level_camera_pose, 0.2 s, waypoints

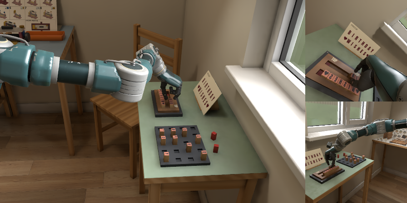R 96 631 1046, -1 100 1, 100 1 8, 11, tips 15 28 124, 15 65 125, 6 44 70, -10 41 62, -21 39 57. Base. Camera 687, 2 53 85, 100 -3 0
R524658511499600501600501508011t500500500i500500500m500500500r500500500l500500500 B500500500

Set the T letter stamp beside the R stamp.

R523652506499600501600501508011i499499500m500500502r500500502l500500501
